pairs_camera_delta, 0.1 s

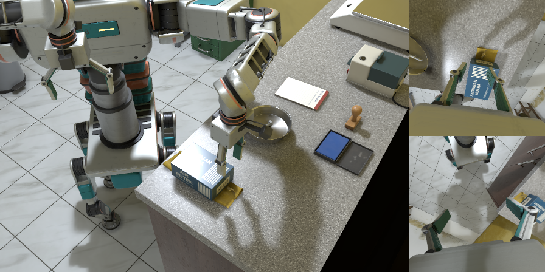R -335 -116 1159, 5 67 74, 99 -13 5, 144. L 68 68 1122, 1 64 77, -64 59 -49, 58. Camera 993, -5 -67 -74

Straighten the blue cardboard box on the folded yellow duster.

R: position x=+0 y=+0 z=+0 grip=+1 | L: position x=-48 y=-12 z=+12 rotation rx=-0.9 ry=+0.7 rz=-1.2 grip=+40
